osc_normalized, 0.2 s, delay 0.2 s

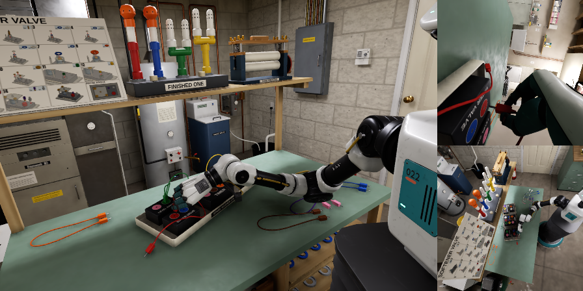R 568 -360 102, 78 -31 -55, 42 90 8, 3, tips 15 33 124, 16 56 125, 7 45 63, -10 42 56, -22 41 51. Base. Camera 427 356 547, -2 -95 -32, -100 4 -6

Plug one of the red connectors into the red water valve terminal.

[-0.002, -0.001, 0.001, 0.000, 0.000, 0.000, 0.99, 0.000, 0.000, 0.000, 0.000, 0.000, 0.000, 0.000, 0.000, 0.000, 0.000, 0.000, 0.000, 0.000, 0.000, 0.000, 0.000, 0.000, 0.000]
